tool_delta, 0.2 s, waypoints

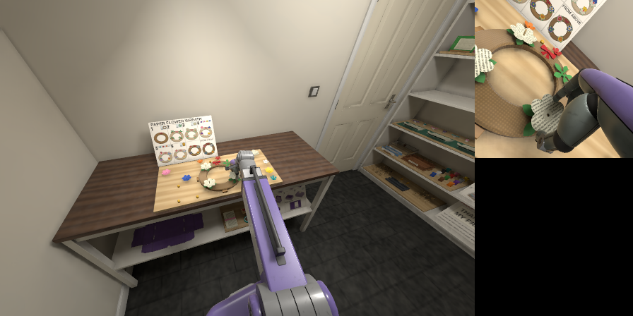R -16 656 672, 0 100 0, -35 0 94, 31, tips 15 11 122, 15 79 123, 7 35 84, -9 31 76, -18 32 68. Base. Camera 735, 0 62 78, 100 0 0

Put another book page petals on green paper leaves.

R501500514500500500501t500499500i500501500m500500500r500500499l501500500 B500500500
